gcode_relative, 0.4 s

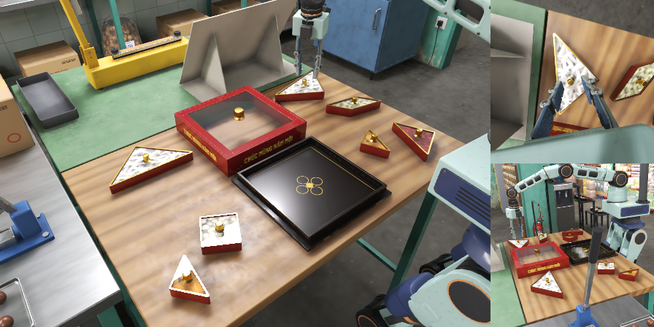R 721 -64 84, 3 -5 -100, -83 -55 0, 44. Camera -163 701 656, 66 -39 -64, -52 -85 -2

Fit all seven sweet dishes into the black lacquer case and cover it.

G91 G1 X3.2 Y4.8 Z-15.4 A-0.4 B0.0 C0.0 S38.1
